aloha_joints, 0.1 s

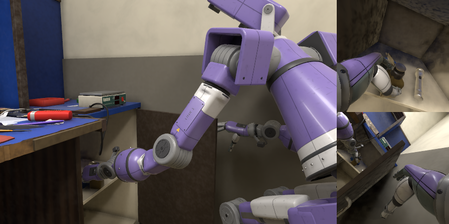R joints 11 19 -29 135 -6 -21 -9, 404 -4 209, 67 22 -71, 51 56 65, 96, tips 15 -12 123, 21 106 124, 4 106 125, -13 107 122. L joints 51 27 11 54 43 -10 47, 624 507 57, 76 -28 -58, -36 -93 -2, 47, tips 16 -12 125, 21 -73 125, 4 -75 125, -13 -77 121. Torso joints 174. Camera -426 656 492, 89 -43 -15, -44 -90 0
[0.898, 0.479, 0.195, 0.944, 0.743, -0.170, 0.829, 0.49, 0.016, -0.012, 0.125, 0.021, -0.073, 0.125, 0.004, -0.075, 0.125, -0.013, -0.077, 0.121, 0.197, 0.324, -0.502, 2.360, -0.111, -0.362, -0.160, 1.00, 0.015, -0.012, 0.123, 0.021, 0.106, 0.124, 0.004, 0.106, 0.125, -0.013, 0.107, 0.122, 0.174]

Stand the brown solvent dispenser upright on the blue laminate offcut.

[0.886, 0.451, 0.254, 0.996, 0.688, -0.217, 0.834, 0.34, 0.017, -0.035, 0.121, 0.021, -0.060, 0.122, 0.004, -0.067, 0.123, -0.013, -0.074, 0.121, 0.197, 0.325, -0.502, 2.361, -0.110, -0.362, -0.160, 1.00, 0.015, -0.012, 0.123, 0.021, 0.106, 0.124, 0.004, 0.106, 0.125, -0.013, 0.107, 0.122, 0.174]
